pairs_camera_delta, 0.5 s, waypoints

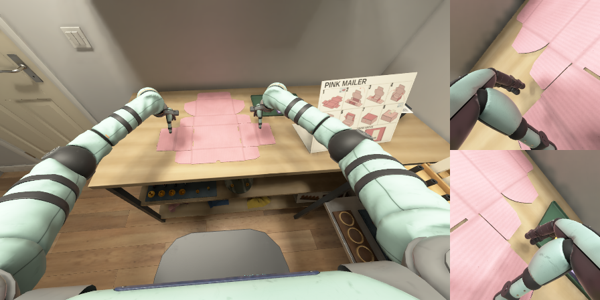R 162 -146 741, 0 69 73, -7 -72 69, 81, tips 13 -10 103, 18 89 104, 3 90 105. L -254 -121 720, 0 68 73, 8 73 -68, 81, tips 13 10 103, 18 -89 104, 3 -90 105. Base. Head -4 49. Camera 565, 0 -59 -81

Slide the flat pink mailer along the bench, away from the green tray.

R: position x=+0 y=+15 z=+27 rotation rx=+0.5 ry=+0.1 rz=-0.7 thumb thumb_x=+0 thumb_y=+0 thumb_z=+0 index index_x=+0 index_y=+0 index_z=+0 | L: position x=+1 y=+17 z=+27 rotation rx=+0.0 ry=+0.1 rz=-0.7 thumb thumb_x=+0 thumb_y=+0 thumb_z=+0 | base forward=+0 left=+0 turn_left=+0.0 | head pan=+0.2 tilt=+0.0
